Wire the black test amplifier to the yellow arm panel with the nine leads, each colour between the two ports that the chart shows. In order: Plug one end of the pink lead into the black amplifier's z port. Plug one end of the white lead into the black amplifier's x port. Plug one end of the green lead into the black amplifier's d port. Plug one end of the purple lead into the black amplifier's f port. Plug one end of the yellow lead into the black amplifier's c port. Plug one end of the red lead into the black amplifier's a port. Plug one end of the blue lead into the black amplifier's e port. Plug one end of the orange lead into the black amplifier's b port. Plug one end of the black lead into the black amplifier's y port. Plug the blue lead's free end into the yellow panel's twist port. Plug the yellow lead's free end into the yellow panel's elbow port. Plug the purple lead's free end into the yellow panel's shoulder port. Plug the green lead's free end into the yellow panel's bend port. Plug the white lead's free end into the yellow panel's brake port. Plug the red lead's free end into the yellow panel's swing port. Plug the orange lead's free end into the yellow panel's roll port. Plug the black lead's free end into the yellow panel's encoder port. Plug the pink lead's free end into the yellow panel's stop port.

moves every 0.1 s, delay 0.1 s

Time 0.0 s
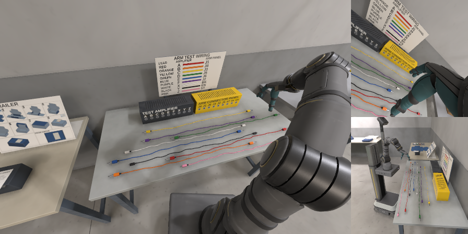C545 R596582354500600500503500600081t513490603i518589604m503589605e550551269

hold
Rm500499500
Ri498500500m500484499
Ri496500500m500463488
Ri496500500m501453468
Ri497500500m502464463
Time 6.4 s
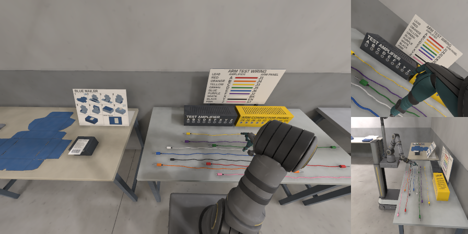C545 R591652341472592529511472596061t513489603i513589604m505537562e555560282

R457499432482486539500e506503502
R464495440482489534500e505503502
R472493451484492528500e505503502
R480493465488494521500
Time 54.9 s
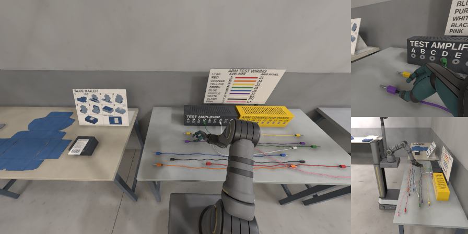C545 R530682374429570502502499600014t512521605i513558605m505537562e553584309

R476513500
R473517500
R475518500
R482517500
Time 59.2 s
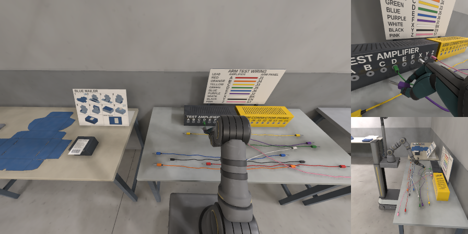C545 R555675385461574554582501558004t513528604i514550606m505538553e539575305

R528497509499529499500
R528497509499529499500
R529496509498529499500t502510497
R529498509498529499500e438535506
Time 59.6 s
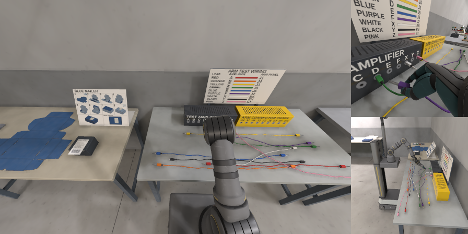C545 R565675387479576562595501531004t513528604i514550606m505538553e528578306

R529499509498529499500
R526499512499527499500
R518502518501521499500
R509507523502514499500
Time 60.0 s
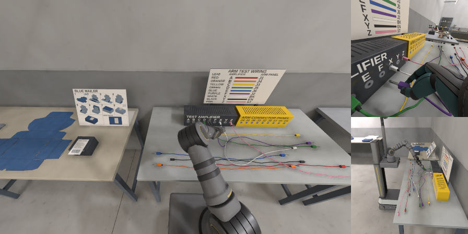C545 R574676389496578563600501505004t514528604i514550606m505538553e513590308

R502511525
R501513522
R500509516
hold
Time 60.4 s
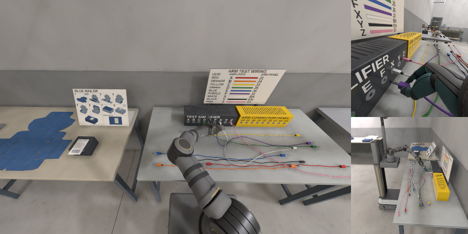C545 R575679396502577564600501496004t514528604i514550606m505538553e503615309

hold
R501500501
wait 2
R501500500
hold
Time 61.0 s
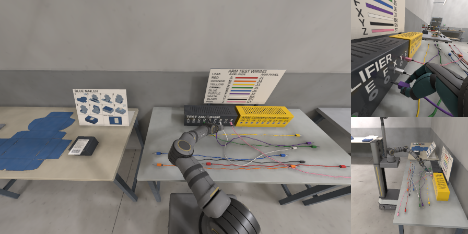C545 R575679397502577564600500496004t514528604i514550606m505538553e503616309

hold
hold
hold
R501499500
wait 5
R502499501501499500500
R502499502502497500500
R502499503503497500500
R501499505
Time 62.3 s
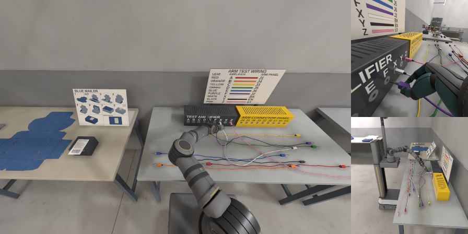C545 R576679398501576565600500498004t514528604i514550606m505538553e504614309

R501500506
R500500507
R501500506
hold
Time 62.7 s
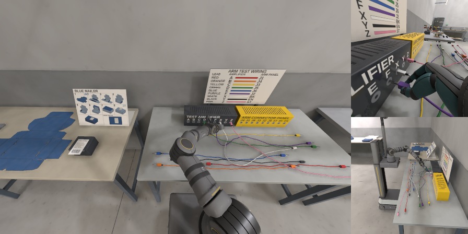C545 R576679399500575566600500499004t514528604i514550606m505538553e505614310

hold
hold
hold
R501499505t500513496i501487495
R500499510500501500500t501521492i503479491m500499501
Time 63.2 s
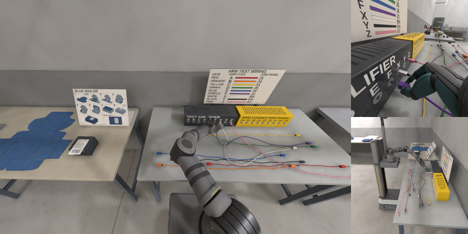C545 R576679400500575566600500499004t514528604i514550606m505538553e505616310

R499499513500502500500t503526488i505475487
R498500513500503500500
R497500514i505475487m500500499
R498500515
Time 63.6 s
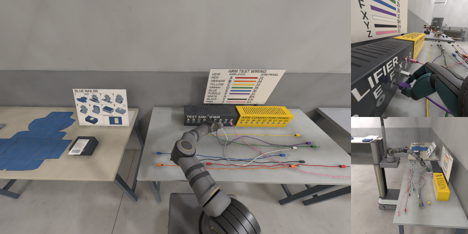C545 R575679404502575566600500497002t512529604i513549605m505537554e506621311

R499500516
R499500517
hold
R499500511
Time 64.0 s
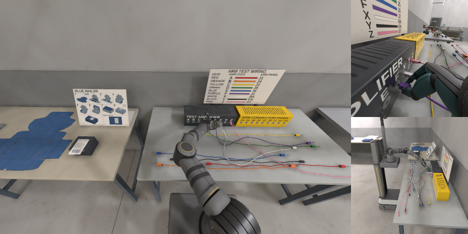C544 R583677411502575566600500497002t511529604i513549605m505537553e516621315

R499500507
hold
hold
R500500504501498500500t506519492i504480491
R501499501501497500500t502507498i501493498
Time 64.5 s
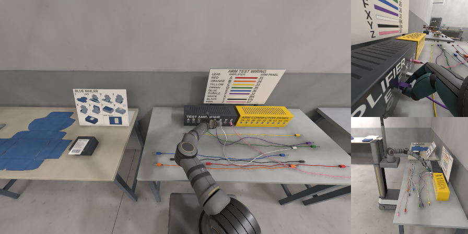C544 R583677413502575566600500497002t510529604i513549605m505537552e517622316

R501494495t500499500i500501500e493489497
R500487489501497500500t500499500i500501500
R497480482500494500500t501499500i500501500
R495479476500490500500t501498500i500502500
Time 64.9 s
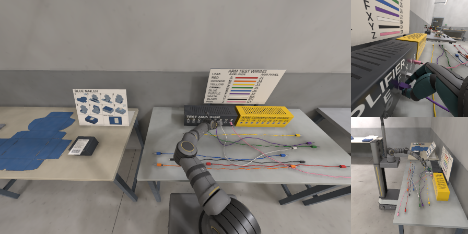C545 R575678407501575567600500498005t510527604i513552606m505537552e508621311

R490487477499485501500t501495500i500505500m500500502
R486494482499481500500t501494501i500506500m500499504e564397500
R480496490500478500500m500499507e583410497
R473492497501474499500t501497500m500500504e582434492
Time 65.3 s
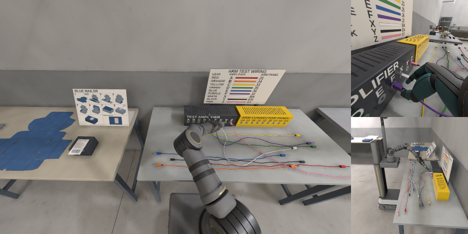C545 R574675399492575565599501511012t511523604i513556606m505537555e519592311

R469489501503472500500m500500505e573455489
R470491500503471501500t501499500m500500504e564470488
R473495498503471501500m500500503
R475498497502471502500
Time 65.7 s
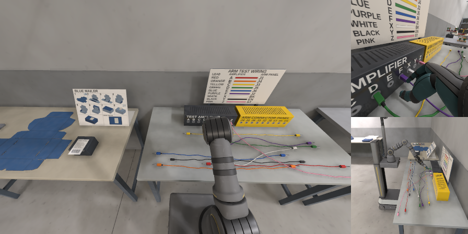C545 R565673398475574562593500537014t512521604i513558606m505536561e538580308

R476501496501471502500
R476502496501472502500
R477505495500472502500
R477506495500472502500
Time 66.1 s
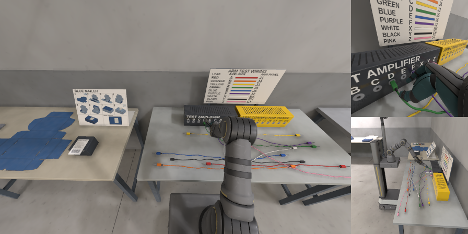C545 R557672397458573554578499562014t512520605i513558606m505536562e552579305

R477508494500472502500
R477509494500472502500
R477511494500472502500
R477513495500472502500e550534490
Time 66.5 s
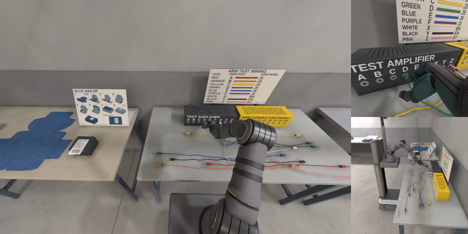C545 R549674395444572540558500582014t512520605i513558606m505536562e565583303

R478513495500473502500
R480513496500475501500e542541490
R482514497501477501500e525535498
R483515497500478500500e501521509
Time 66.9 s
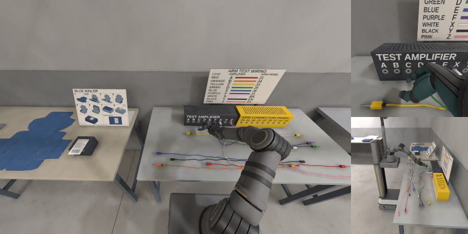C545 R541676393434571523532500595014t512520605i513558606m505536562e578594300

R482516496500479501500
R484514495499481500500
R488511496499485500500
hold
